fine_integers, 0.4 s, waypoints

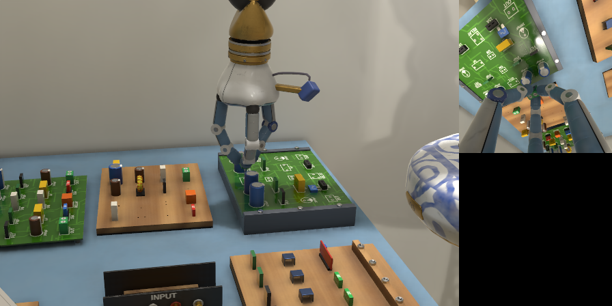R 482 -6 97, 2 -2 -100, 84 55 1, 8, tips 0 -13 145, 9 5 144, -10 6 146. Base. Camera 604 848 455, -11 -92 -38, -99 11 1
48202,-597,9697,14810,27382,-135,758,0,-1332,14503,887,532,14445,-1002,606,14561,0,0,0

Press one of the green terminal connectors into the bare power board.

37847,1245,8166,14815,27391,-422,627,0,434,13483,-1116,-560,13017,1238,-931,12780,-6,8,0
